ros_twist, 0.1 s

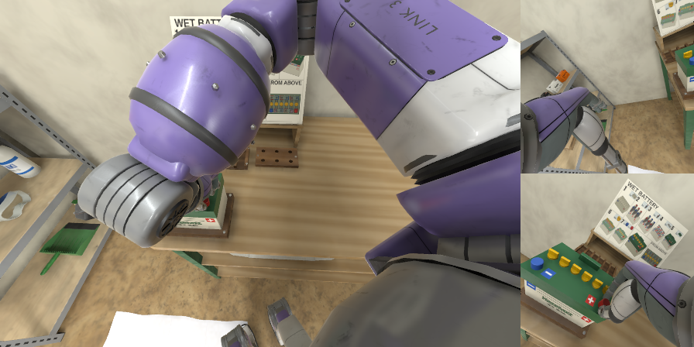R 344 -12 1023, 0 0 -100, 86 -50 0, 5, tips 15 32 124, 16 59 125, 7 45 63, -10 43 56. L 331 398 1093, 0 0 -100, -100 0 0, 96, tips 15 12 123, 21 -106 124, 4 -106 125, -13 -107 122. Base. Head -27 53. Camera 121 -34 1371, 53 -28 -80, -46 -89 0

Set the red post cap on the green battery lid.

right_twist: {linear: {x: 0.002, y: -0.001, z: -0.008}, angular: {x: 0.00, y: 0.00, z: 0.00}}
right_gripper: {position: 0.000}
right_thumb: {thumb_x: 0.000, thumb_y: 0.000, thumb_z: 0.000}
right_index: {index_x: 0.000, index_y: 0.000, index_z: 0.000}
right_middle: {middle_x: 0.000, middle_y: 0.000, middle_z: 0.000}
right_ring: {ring_x: 0.000, ring_y: 0.000, ring_z: 0.000}
left_twist: {linear: {x: 0.000, y: 0.000, z: 0.000}, angular: {x: 0.00, y: 0.00, z: 0.00}}
left_gripper: {position: 0.096}
left_thumb: {thumb_x: 0.000, thumb_y: 0.000, thumb_z: 0.000}
left_index: {index_x: 0.000, index_y: 0.000, index_z: 0.000}
left_middle: {middle_x: 0.000, middle_y: 0.000, middle_z: 0.000}
left_ring: {ring_x: 0.000, ring_y: 0.000, ring_z: 0.000}
cmd_vel: {linear: {x: 0.000, y: 0.000}, angular: {z: 0.00}}
head: {pan: 0.00, tilt: 0.00}
